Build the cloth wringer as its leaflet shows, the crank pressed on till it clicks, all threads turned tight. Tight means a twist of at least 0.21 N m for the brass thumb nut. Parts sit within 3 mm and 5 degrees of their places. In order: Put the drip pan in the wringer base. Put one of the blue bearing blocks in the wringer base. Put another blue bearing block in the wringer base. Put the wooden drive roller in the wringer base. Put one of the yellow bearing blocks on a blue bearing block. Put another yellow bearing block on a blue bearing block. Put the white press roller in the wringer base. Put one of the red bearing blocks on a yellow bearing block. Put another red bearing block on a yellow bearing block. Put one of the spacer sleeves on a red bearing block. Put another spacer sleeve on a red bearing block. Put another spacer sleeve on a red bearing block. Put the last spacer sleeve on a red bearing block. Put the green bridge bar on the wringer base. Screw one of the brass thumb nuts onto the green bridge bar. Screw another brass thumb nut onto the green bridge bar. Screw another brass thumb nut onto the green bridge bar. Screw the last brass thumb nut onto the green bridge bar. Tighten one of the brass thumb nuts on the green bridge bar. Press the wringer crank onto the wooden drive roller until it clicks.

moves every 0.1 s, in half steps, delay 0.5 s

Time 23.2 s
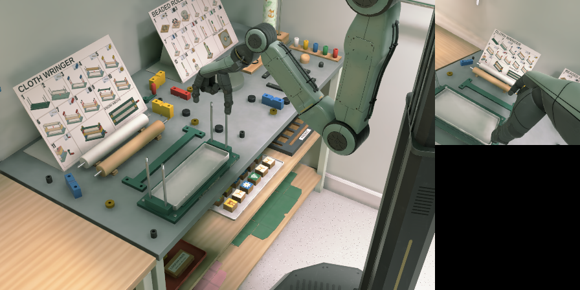C538 R496722584490598485417500555064t520499649i520612650m508552589r486548579e584713532

R558510587495500504500
R559508586494500502500
R559508586494500502500
R559510586494500502500
R559510586494502502500
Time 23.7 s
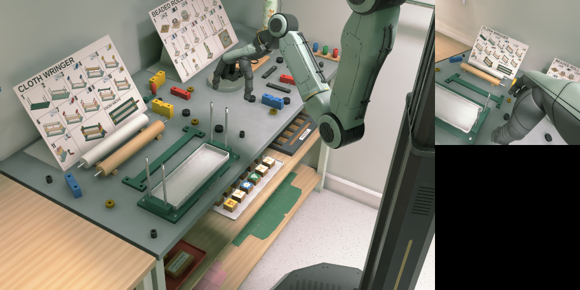C538 R512725606485596478417500556065t520499648i520614650m508552590r487548580e582713538

R558510584494502505500
R558512584494500505500
R558518584494500502500
R554528580493500504500
R549540571494502505500
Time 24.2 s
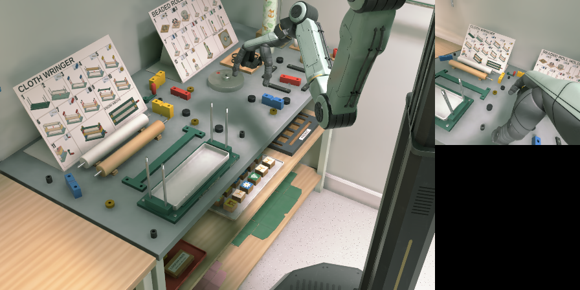C538 R528727630481594472417500555065t520499648i520614650m508552590r487548580e581710554

R544548562494502505500
R533556548493502504500
R525566536494502502500
R516568526495500504500
R509562514497500503500
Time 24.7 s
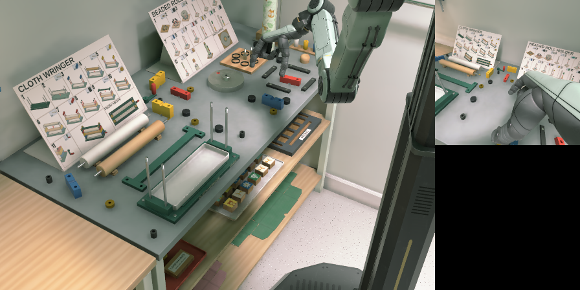C538 R544733653476590464417500555065t520499648i520614650m508552590r487548580e585703575

R504546505498502501500
R500522500
hold
hold
hold
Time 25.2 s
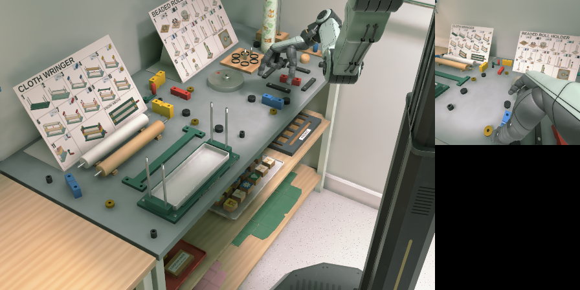C538 R551749664471586458417500556065t520499648i520614650m508552590r487548580e590695588

R500504500
R500516500e498514501
R500528500e500530500
R499530498e500534500
R500518500e500524500
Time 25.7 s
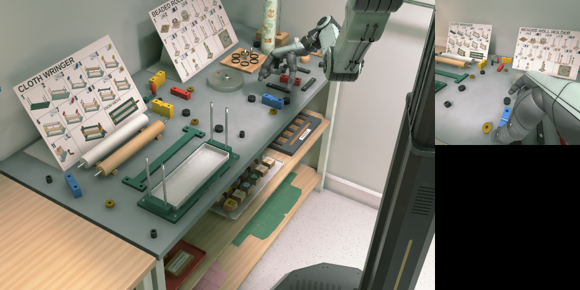C538 R551754664471586458417500556065t520499648i520614650m508552590r487548580e590694590

R500506500
hold
hold
hold
R500516500
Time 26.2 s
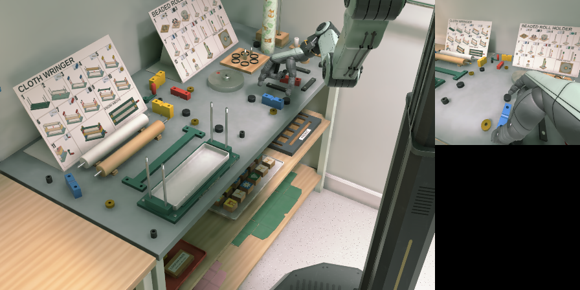C538 R551760664471586458417500556065t520499648i520614650m508552590r487548580e590699590

R502532499499500498500
R502540499
R500542500
R500534500
R500522500
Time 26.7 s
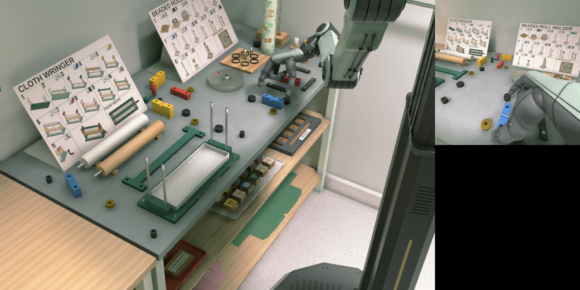C538 R551760664471586458417500556065t520499648i520614650m508552590r487548580e590701590

R500512500
hold
hold
Rt500504501
Rt500507501i500496500
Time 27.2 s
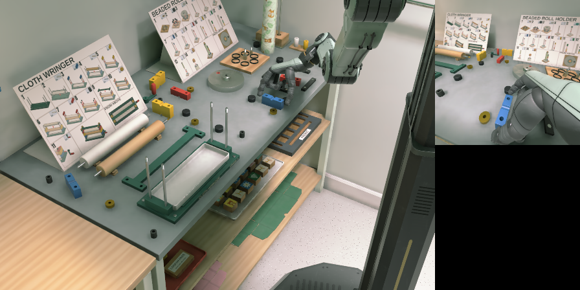C538 R552770664471586457417501556065t520499648i520614650m508552590r487548580e590698593

hold
hold
Rt500503500i500497500
Ri500497500
Rt500502500i500497500
Rt500503500i500497500
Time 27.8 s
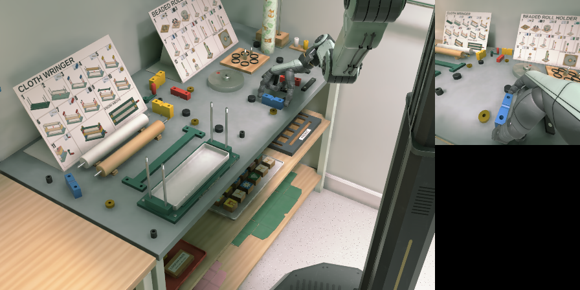C538 R552771664471586457417501556059t520503649i520611650m508552590r487548580e590698593

Ri500496500
Rt500499500i500501500
Rt500504500i500495500m500500499r500500499
Rt500511500i501489500m500499496r500500496
Rt500515499i501485500
Rm500500496r500500496
Rt501516499i501484500m500500496r500500497
Rm500500496r500500497
Rm500500496r500500497
R500496500m500500496r500501497
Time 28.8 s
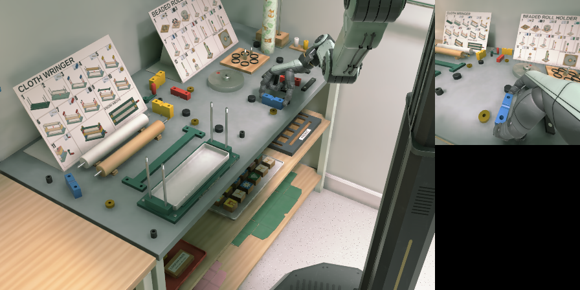C538 R552771664471586457417501556051t520508649i520605650m508552587r487548577e590698593

R497476497
R495454491m500501497r500501497
R487440482
R480436470
R471438459m500501498r500502498
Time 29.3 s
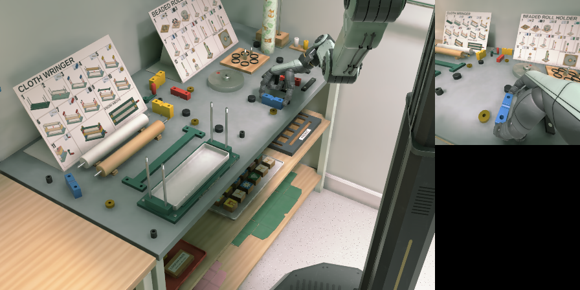C538 R552771664471586457417501556050t520509649i520605650m508552581r487548572e590698593

R461446444498498501500
R453454432
R448456426
R444456421
R444456421
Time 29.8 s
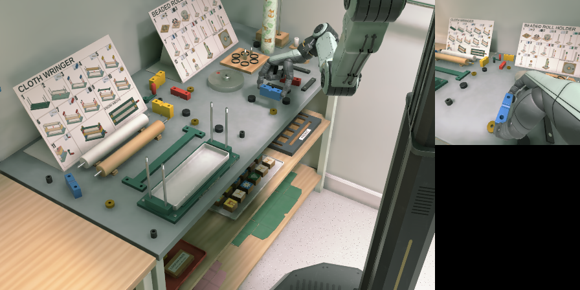C538 R548757659472586458418500557051t520509649i520605650m508553577r487550569e589704585

R444456421
R444456421
R444458421498498501500
R444458421
R446456423
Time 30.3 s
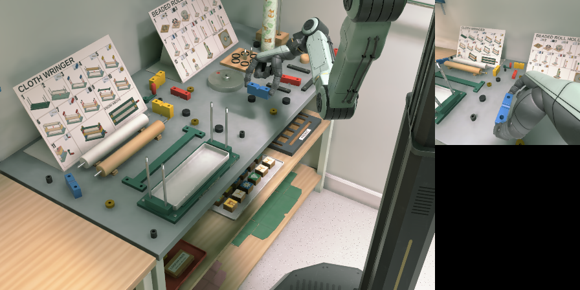C538 R535744639472586458417500556051t520509649i520605650m508554576r487552567e584713568

R446456423
R446456423
R444458421
R448464426
R457478440498498501500
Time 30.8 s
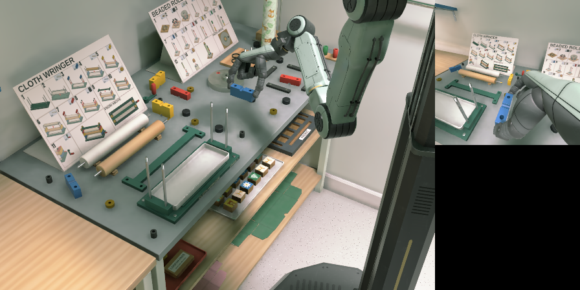C538 R519732617472586458417500556051t520509649i520605650m508554576r487552567e581717552

R470494458
R485500479
hold
hold
hold
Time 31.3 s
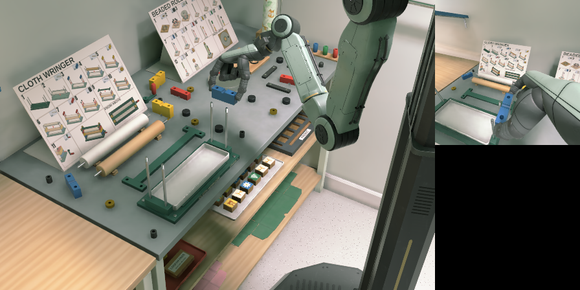C538 R504721596472586458417500556051t520509649i520605650m508554576r487552567e580719542

hold
R500502503498502501500
R498504504
R498508504
R498510501
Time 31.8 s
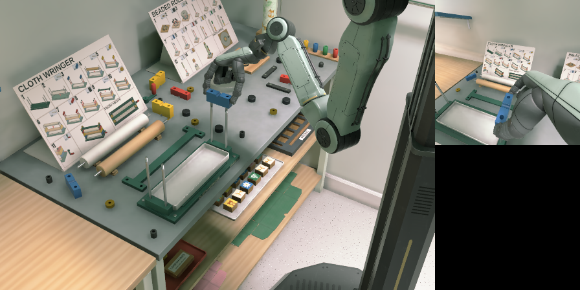C538 R501721592472586457416500555051t520509649i520605650m508554576r487552567e581719540

R500510500
R502508499
R502508499
R500508500
R500506500
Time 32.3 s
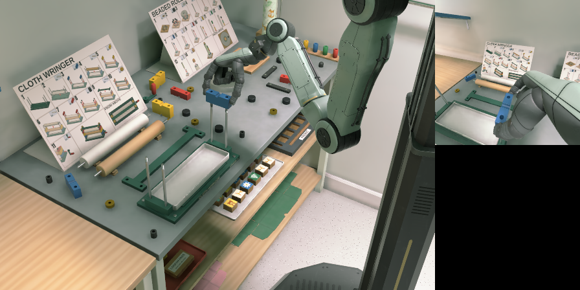C538 R501722593471585457417500556051t520509649i520605650m508554576r487552567e581719540

R500502500
hold
hold
R500518500
R500540500
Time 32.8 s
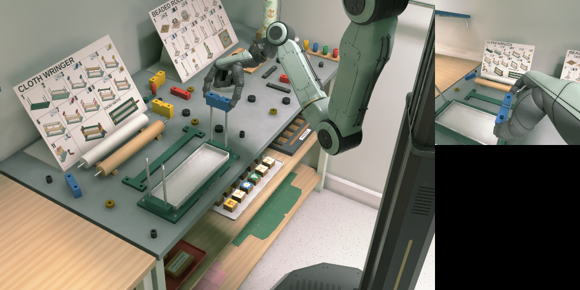C538 R501725593471585457417500556051t520509649i520605650m508554576r487552567e582719538

R500554500
R500562500
R502564499
R502564499
R501564502
R501564502
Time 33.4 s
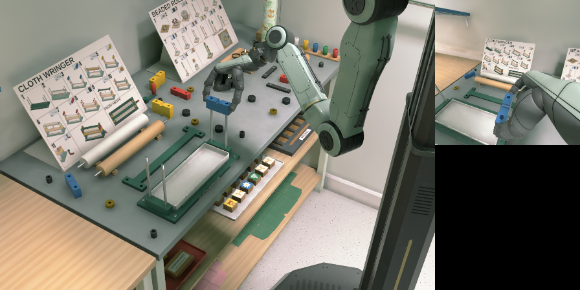C538 R501729593471585457417500556051t520509649i520605650m508554576r487552567e583719536

R500562500
R500558500
R500544500
R502530499
R502514499
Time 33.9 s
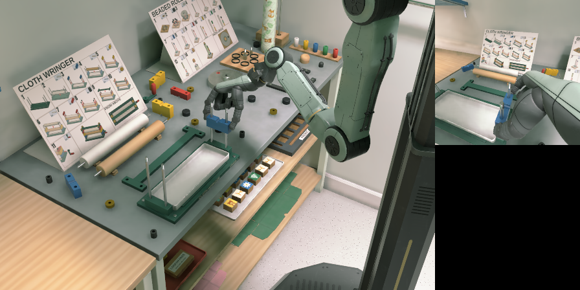C538 R501747593471585456417501555051t520509649i520605650m508554576r487552567e586719531

hold
hold
Rt501512500i500488500
R498498501t500504500i500496500
Rt500499500i500501500
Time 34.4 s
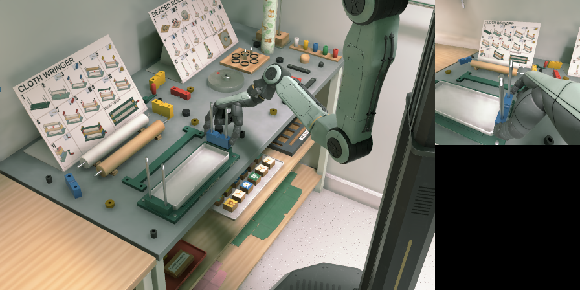C538 R501761593471585456417501556051t520509649i520605650m508554576r487552567e587719529

R500498500
Rt500499500i500501500
hold
Rt500497500i500503500
Rt500492500i500507500m500499504r500499503
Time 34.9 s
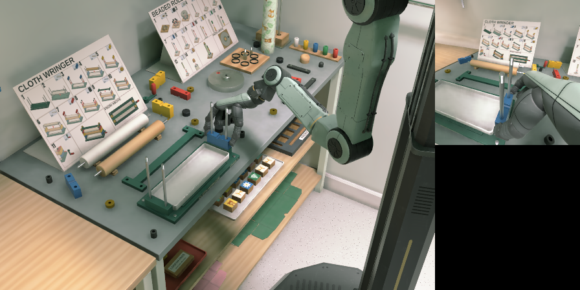C538 R501761593471585457417500556052t520509649i519605650m508554576r487552567e587719529

Rt500492500i500507500m500499507r500499506
Ri500503500m500501508r500499506
R500496500m500500507r500499507
R500474500m500500506r500499506
R500448500m500499505r500498505
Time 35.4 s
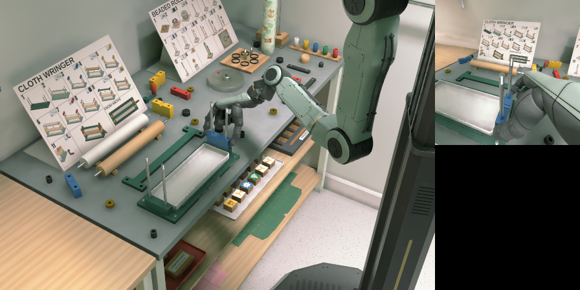C538 R501761593471585457417500556057t520506649i520609650m508554576r487552567e587719529

R500422500
R499402498
R499394498
R497394500
R490394498
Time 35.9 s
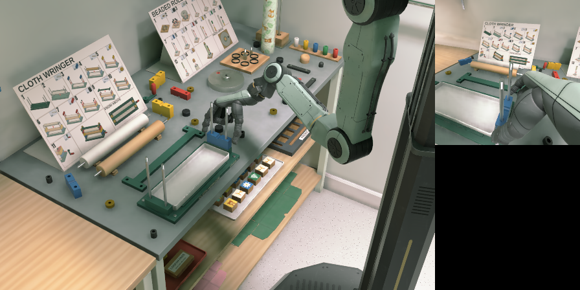C538 R501757593471585457417500556066t520498649i519614650m508553587r487549578e587719529

R477404491499502498500
R447440477499506498500
R418482467498508501500
R407512464498510501500
R405530462500510500500
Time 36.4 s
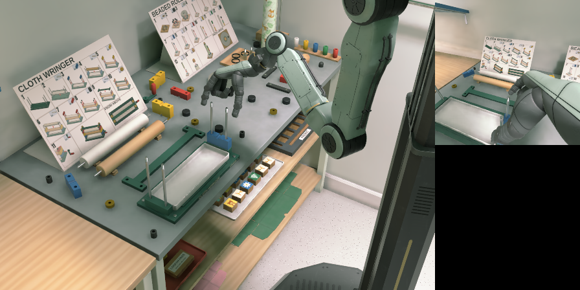C538 R501729593471586458417500556065t520498649i519614650m508552589r487548579e584719535

R405538462501510502500
R407538464501512502500
R407536464501512502500
R404538463501510502500
R405538462501510502500
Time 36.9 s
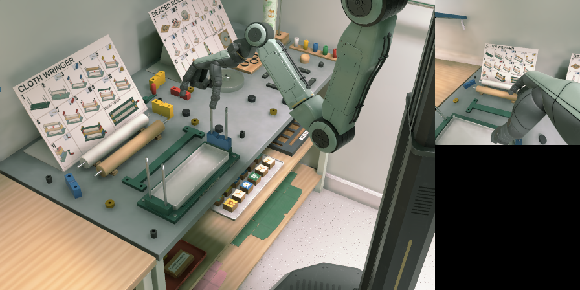C538 R482721585469586459421501562065t520498649i519614650m508552589r487548579e577719541

R407538464501512502500
R407538464501512502500
R405538462501512502500
R404538463501512502500
R407538464501512502500
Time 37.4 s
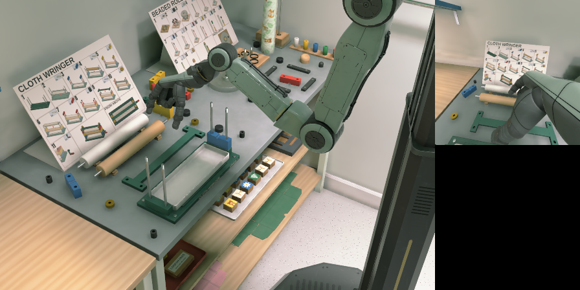C538 R455731575466586463428501569065t520498649i519614650m508552589r487548579e570718540

R407538464501512502500
R407538464501510502500
R411536465501510502500
R414536466501510502500
R423534471500510500500
